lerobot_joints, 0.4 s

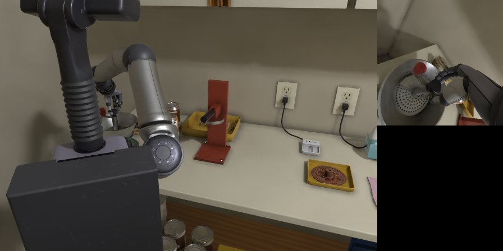R joints 139 1 25 80 -60 -50 80, 609 -75 183, -1 -1 -100, 87 -49 0, 35, tips 13 15 105, 20 63 105, 5 63 106, -9 35 50. Torso joints 746. Base. Camera -572 -48 671, 86 -25 -44, -28 -96 -2
{"j1.pos": 139.4, "j2.pos": 1.4, "j3.pos": 25.0, "j4.pos": 79.7, "j5.pos": -60.0, "j6.pos": -50.4, "j7.pos": 79.7, "grip.pos": 44, "thumb_x.pos": 12.9, "thumb_y.pos": 14.8, "thumb_z.pos": 104.8, "index_x.pos": 20.4, "index_y.pos": 62.5, "index_z.pos": 105.5, "middle_x.pos": 4.9, "middle_y.pos": 63.1, "middle_z.pos": 105.7, "ring_x.pos": -8.7, "ring_y.pos": 34.8, "ring_z.pos": 50.1, "t1.pos": 745.6, "forward.pos": 0.0, "left.pos": 0.0, "turn_left.pos": 0.0}

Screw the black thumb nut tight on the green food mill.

{"j1.pos": 127.4, "j2.pos": 30.3, "j3.pos": 48.8, "j4.pos": 81.5, "j5.pos": -59.4, "j6.pos": -41.0, "j7.pos": 7.4, "grip.pos": 43, "thumb_x.pos": 12.9, "thumb_y.pos": 15.2, "thumb_z.pos": 104.8, "index_x.pos": 20.4, "index_y.pos": 62.2, "index_z.pos": 105.5, "middle_x.pos": 4.9, "middle_y.pos": 62.4, "middle_z.pos": 105.7, "ring_x.pos": -8.7, "ring_y.pos": 33.8, "ring_z.pos": 54.1, "t1.pos": 745.4, "forward.pos": 0.0, "left.pos": 0.0, "turn_left.pos": 0.0}
